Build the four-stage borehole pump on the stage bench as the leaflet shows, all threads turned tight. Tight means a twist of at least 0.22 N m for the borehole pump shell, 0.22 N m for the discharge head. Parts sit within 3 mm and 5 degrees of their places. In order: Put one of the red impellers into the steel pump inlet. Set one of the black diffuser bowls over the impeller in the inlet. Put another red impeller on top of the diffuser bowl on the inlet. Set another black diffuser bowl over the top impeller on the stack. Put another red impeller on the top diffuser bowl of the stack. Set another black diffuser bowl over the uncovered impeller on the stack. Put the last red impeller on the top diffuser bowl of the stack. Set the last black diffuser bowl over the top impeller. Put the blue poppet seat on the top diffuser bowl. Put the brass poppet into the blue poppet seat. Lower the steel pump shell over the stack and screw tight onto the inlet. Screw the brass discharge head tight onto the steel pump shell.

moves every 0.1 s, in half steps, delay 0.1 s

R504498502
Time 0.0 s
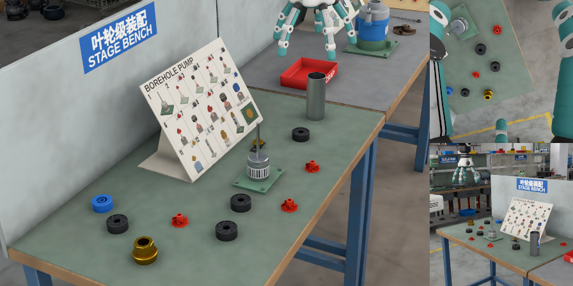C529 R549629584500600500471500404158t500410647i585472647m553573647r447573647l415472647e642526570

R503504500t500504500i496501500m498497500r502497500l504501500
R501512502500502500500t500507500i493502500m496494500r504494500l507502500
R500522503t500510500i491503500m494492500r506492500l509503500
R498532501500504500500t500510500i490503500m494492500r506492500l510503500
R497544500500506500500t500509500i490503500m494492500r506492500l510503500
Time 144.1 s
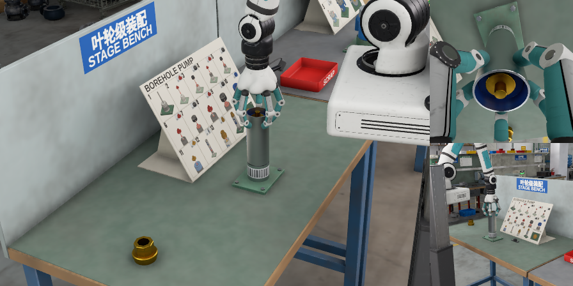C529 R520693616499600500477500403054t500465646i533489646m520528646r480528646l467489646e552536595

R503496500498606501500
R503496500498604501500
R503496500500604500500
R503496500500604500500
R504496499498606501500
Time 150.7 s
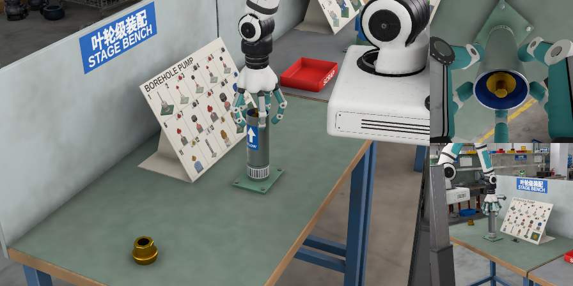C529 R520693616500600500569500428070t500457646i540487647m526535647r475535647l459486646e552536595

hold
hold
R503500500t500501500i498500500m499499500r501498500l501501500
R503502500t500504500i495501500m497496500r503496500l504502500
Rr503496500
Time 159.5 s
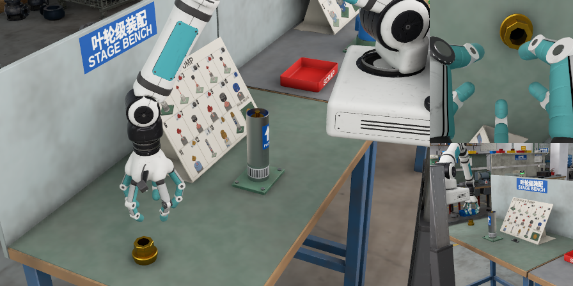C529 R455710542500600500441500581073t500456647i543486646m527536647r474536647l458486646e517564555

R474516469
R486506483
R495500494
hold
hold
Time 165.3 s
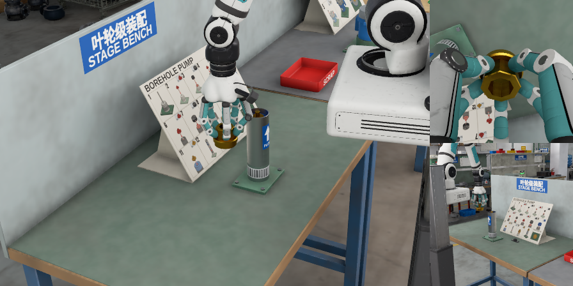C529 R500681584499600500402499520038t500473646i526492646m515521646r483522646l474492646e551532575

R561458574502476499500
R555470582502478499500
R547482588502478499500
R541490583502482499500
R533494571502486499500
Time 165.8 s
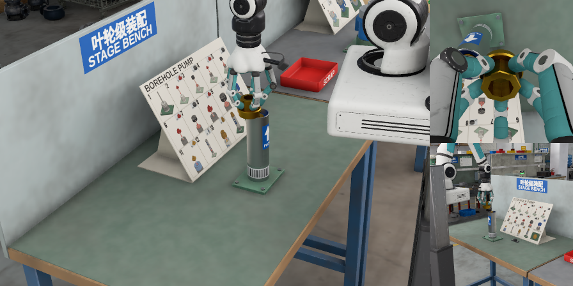C529 R515673606499600500400499498038t500473646i526492646m515521646r483522646l474492646e567527580

R523496553502492499500
R517498536
R510498518
R502496506
hold
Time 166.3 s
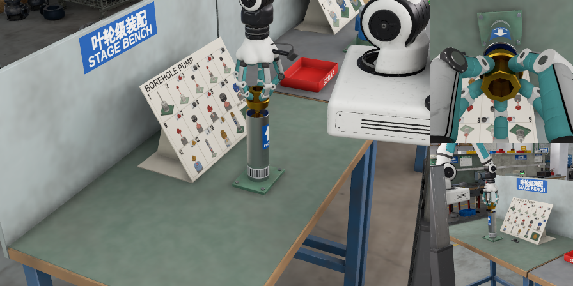C529 R520674616499600500400499493038t500473646i526492646m515521646r483522646l474492646e568527584

hold
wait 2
R503498500
hold
R503498500
hold
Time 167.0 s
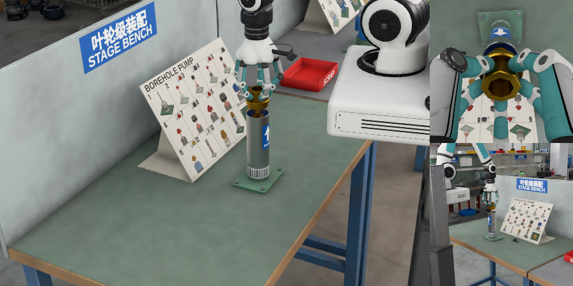C529 R520674616500600500400500493038t500473646i526492646m515521646r483522646l474492646e568527584

hold
R503506500
R503518500500498500500
R501522502
R500518500
R503516500i481510489m487481488r514483489
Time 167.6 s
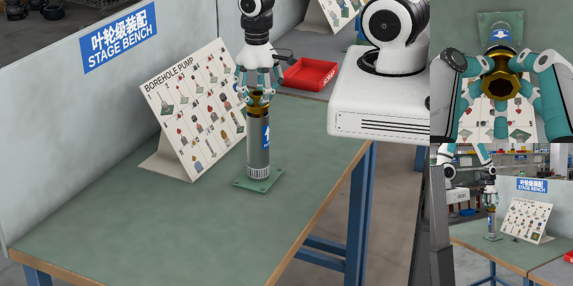C529 R520677616500600500400500492038t500473646i526492646m515521646r483522646l474492646e565529586

R503514500
R503508500
hold
hold
R502500499498532501500
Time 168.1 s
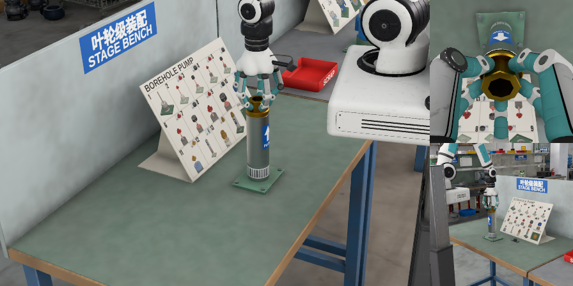C529 R520681616500600500400500492038t500473646i526492646m515521646r483523646l474492646e562530588

R502500499498566501500
R503498500500586500500
R502498499500598500500
R502500499500602500500
R503498500498604501500
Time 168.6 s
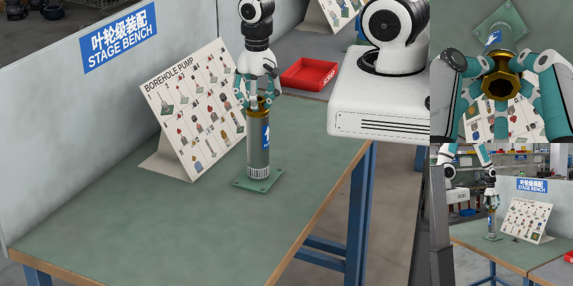C529 R520681616499600500419499559038t500473646i526492646m515521646r483523646l474492646e562530588

R503498500498604501500
R502498499500604500500
R502498499499604498500
R503498500498604501500
R502498499498604501500
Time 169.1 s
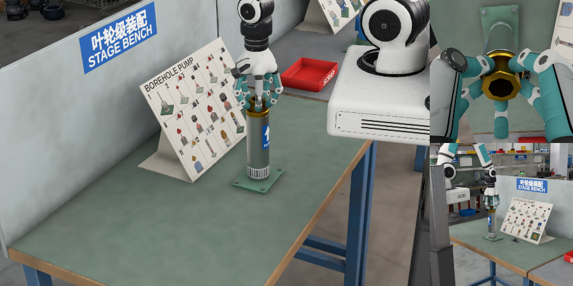C529 R520681616500600500505500600038t500474646i526492646m515521646r483523646l474492646e562530588

R502498499500604500500
R502498499500604500500r513482489l522504489
R503498497498602501500
R503498497498604501500
R502498499500604500500
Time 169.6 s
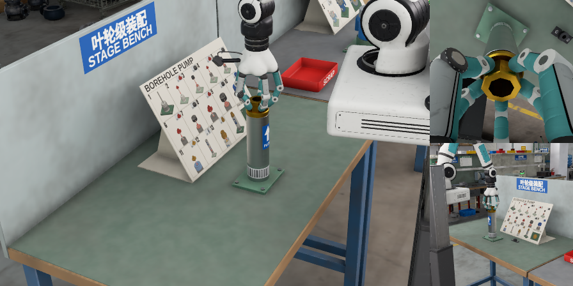C529 R520681616499600500586501551038t500474646i526492646m516521646r483523646l474492646e562530588

R502498499500604500500
R503498497498604501500
R503498497498590501500
R502498499500552500500
hold
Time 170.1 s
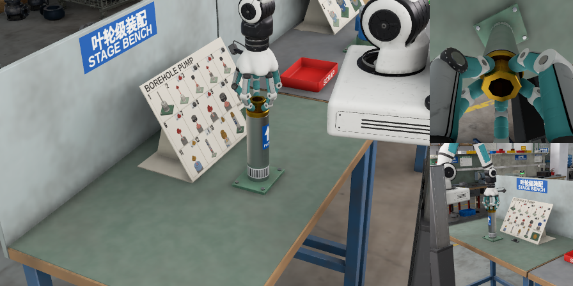C529 R520681616499600500594501465038t500473646i526492646m516521646r483523646l474492646e562530588

hold
R502496499t500513494i482509490m487483489r512484491l520504490
R502498499t500506497i492505496m494492496r505492496l509502496
Rt500499500i500500501m500500501r501500500l501500500
Ri501500500m500501500r500501500l499500500
Rr500501500
R503500497498494501500t500500499i500500499m500500499r499500499l499500499
R503500497498468501500t500498499i501500499m501501499r499501499l498499499
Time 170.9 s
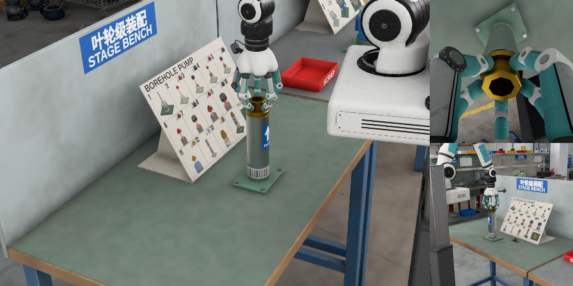C529 R520681616500600500593501463042t500471646i528491647m517523647r483525647l473492646e562530588

R503498500500440500500t500494500i505499500m504505500r497504500l495498500
R503498500500416500500t500493500i507498500m505507500r497505501l494498501
R503498500501402502500i505498501l495498501
R503498500501396502500t500498500m501503500
R501498502500396500500
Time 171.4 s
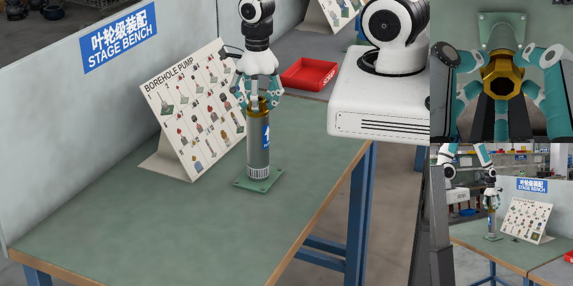C529 R520681616499600500597501522055t500464646i534489646m521528646r480528646l467490646e562530588

R501500502500396500500
R501500502500396500500
R503498500501396502500
R503498500501394502500
R503498500500394500500
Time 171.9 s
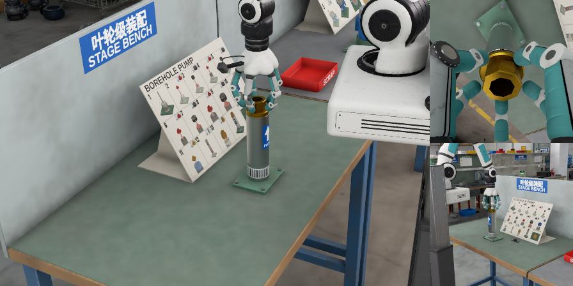C529 R520681616499600500534500594056t500464646i535489647m521530646r479529647l466489646e562530588

R500500500500396500500
R500500500500396500500
R503498500500396500500
R503498500501396502500
R503498500501396502500
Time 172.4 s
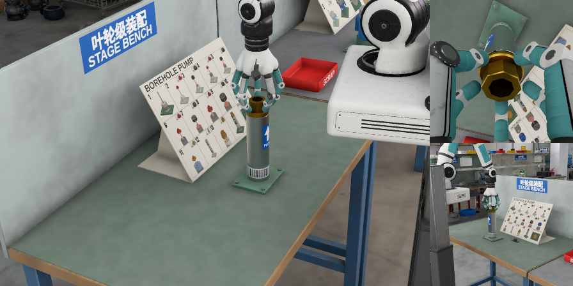C529 R520681616500600500439500580056t500464646i535489647m521530646r479529647l466489646e562530588

R503498500500396500500
R501500502500396500500
R501500502501396502500
R503498500503396500500
R503498500502396499500
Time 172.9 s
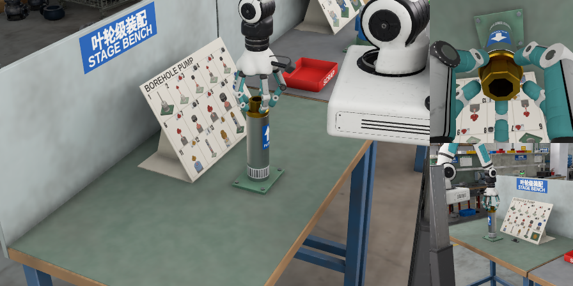C529 R520681616499600500400499493056t500464646i535489647m521530646r479529647l466489646e562530588

R502498499500396500500
R502500499500396500500
R503500500501394502500
R501498502501394502500
R503498500500396500500
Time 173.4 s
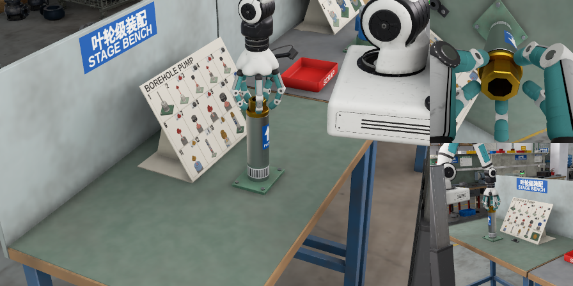C529 R520681616499600500452500412056t500464646i535489647m521530646r479529647l466489646e562530588

R503498500500396500500
R501498502500396500500
R501498502501396502500
R503500500501402502500
R503500500500440500500
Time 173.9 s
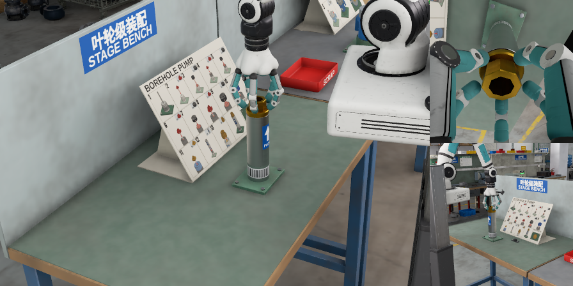C529 R520681616499600500548500412056t500464646i535489647m521530646r479529647l466489646e562530588

R503498500500480500500
hold
hold
R503500500i498501500m499499500r501498500l501500500
R501502502t500504500i495502500m497496500r503496500l504501500
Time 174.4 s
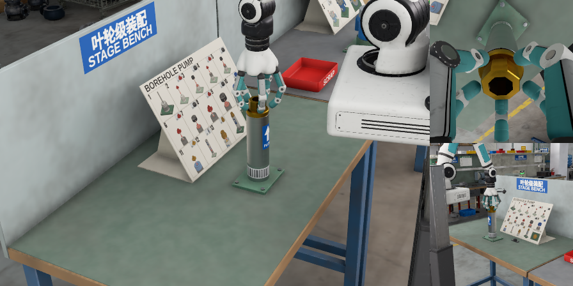C529 R520681616499600500569500428056t500464646i535489647m521530646r479529647l466489646e562530588

Ri495502500r503496500
Rt500504500i494502500m498496500r503496500l504501500
Rt500504501i494502500m497496500r503496500l504501500
Rt500504501i494501500m497496500r503496500l504501500
Rt500504500i494502500m497496500r503496500l504501500
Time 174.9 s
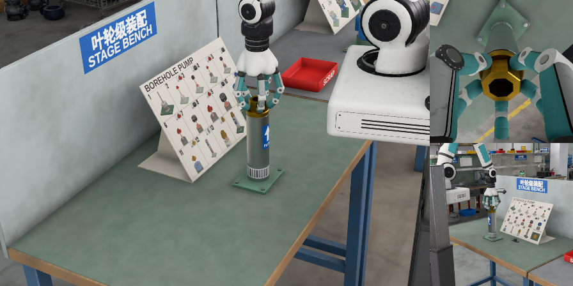C529 R520681616499600500569500428044t500469647i527491647m518524647r483523647l471491646e562530588

R502498499t500503500i499500499m501500500r503495500l505502500
Rt500506497i491503495m495493496r505493496l508503496
Rt500512494i482506490m490486491r510486491l515505492
Rt500512494i481506491m489486492l515505492
R503498500500504500500l514505493
R503498500500530500500t500513494i480506490m489485492r510486491l516506492
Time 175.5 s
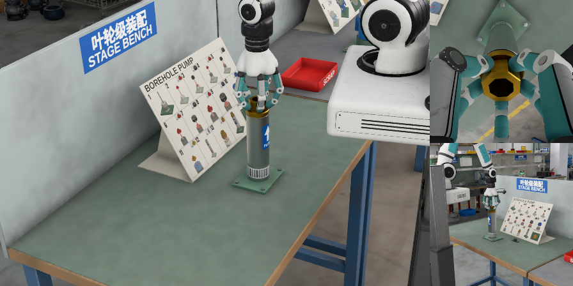C529 R520681616499600500569500428039t500472646i526492646m516523646r485521646l474491646e562530588

R503498500500562500500t500514494i478507489m488483491r511484490l518506491
R503498500500584500500t500516492i476508487m487482489r513482488l520507489
R503496500500598500500
R503496500498604501500
R503496500498604501500
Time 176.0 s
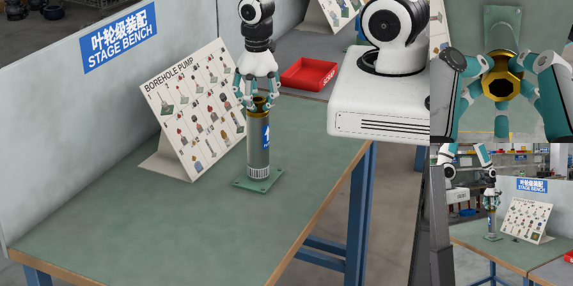C529 R520681616499600500506500400038t500472646i525492646m516523646r485521646l474491646e562530588

R503496500500604500500
R504496499499606498500
R504496499497606500500
R504496499500604500500
R504496499500604500500
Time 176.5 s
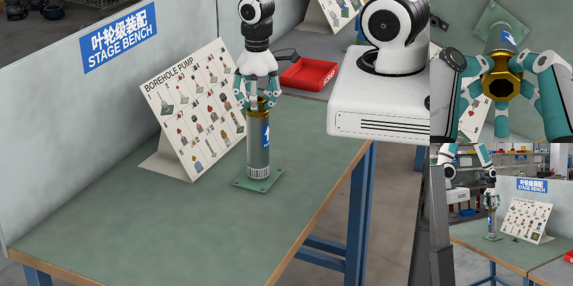C529 R520682616499600500419499441038t500473646i525492646m516523646r485521646l474491646e562530588

R503496497500604500500t500515493i477507488m488481489
R504496499498606501500
R504496499498606501500
R503496497499604498500
R503496497499604498500
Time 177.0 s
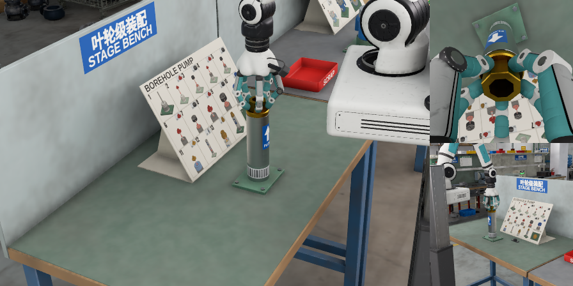C529 R520682616499600500406499535038t500473646i525492646m516523646r485521646l474492646e562530588

R503496497498606501500
R503496497498606501500
R503496497500604500500
R503496497500604500500
R503496497498606501500
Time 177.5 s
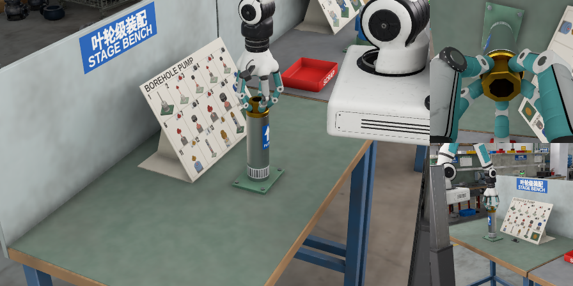C529 R520682616499600501479499598038t500473646i526492647m516523646r486522646l474492646e562530588

R502496499497606500500
R502496499499604498500
R502496499500604500500
R502496499500604500500
R502494499498606501500
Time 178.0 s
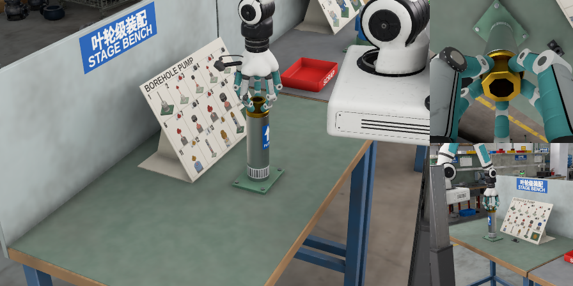C529 R520682616500600500570500571038t500473646i526492647m516523646r486521646l475492646e562530588

R502494499498606501500
R502496499500604500500i477508487m488480489r512481488l519507490
R502494499500604500500
R502494499500598500500
R503494500498562501500
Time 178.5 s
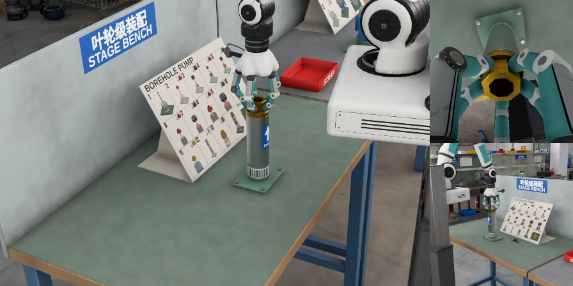C529 R520682616500600500598500480038t500472646i526492647m517522646r486521646l475492646e562530588

hold
hold
R502494499500500500500t500511495i482507491m491485492r509485492l515505493
Rt500504499i494502498m497495498r503495498l505502498
R503492500t500499500i500499500m500501500r500501500l499500500
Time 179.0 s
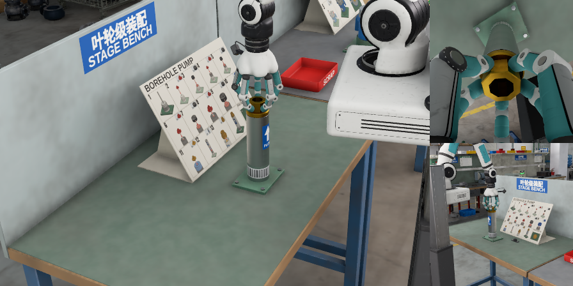C529 R520682616500600500593500463038t500472646i526492647m517522646r485521646l474491646e562530588

Ri501500500
Rt500500499m500500499r500500499
R503496500500494500500t500500499i500500499m500500499r499500499l500500499
R503498500500470500500t500497499i502499499m502502499r498502499l497499499
R503498500500440500500t500493500i507498499m504505500r494507500l493498500
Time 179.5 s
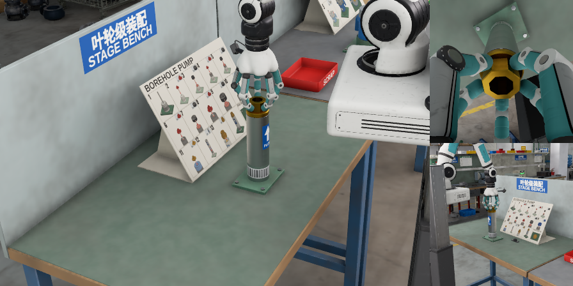C529 R520681616500600500595500467043t500470646i528491647m518524646r484523646l472491646e562530588

R503500500501416502500i508497499l492498500
R502500499501402502500t500497501i505498500r496504501l495499501
R502498499500396500500
R501498502500396500500
R501498502500396500500i499500500l501500500
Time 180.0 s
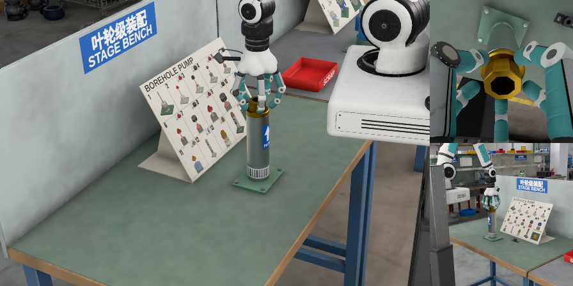C529 R520681616499600500586500550056t500464647i535488646m521529646r479529647l465489646e562530588

R503498500500396500500
R503500500500396500500
R503500500501396502500
R501498502501394502500
R503498500500394500500
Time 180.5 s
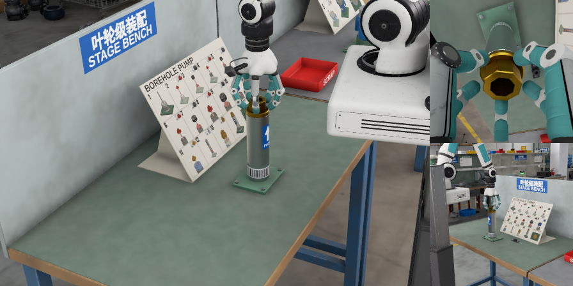C529 R520681616499600500505500600056t500464647i534489646m521529646r479529647l466489646e562530588

R503498500500396500500
R501498502500396500500
R501498502500396500500
R503500500500396500500
R503500500501396502500
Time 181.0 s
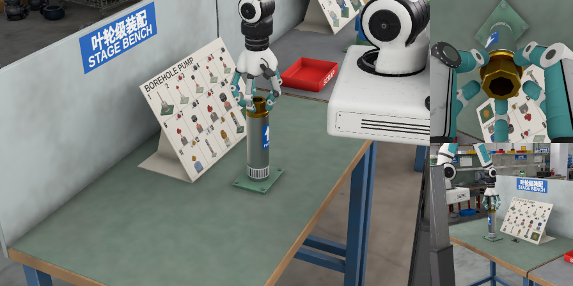C529 R520681616499600500419500558056t500464647i534489646m521529646r479529647l466489646e562530588

R503498500501396502500
R502498499500396500500
R502498499502396499500
R501500502501396502500
R503500500501396502500
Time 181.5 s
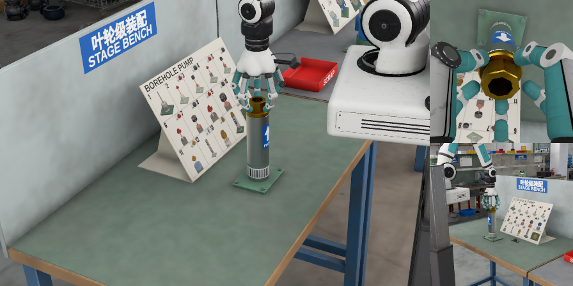C529 R520681616499600500407500464056t500464647i534489646m521529646r479529647l466489646e562530588

R503498500500396500500
R501498502500394500500
R501498502501394502500
R503498500501396502500
R503498500502396499500
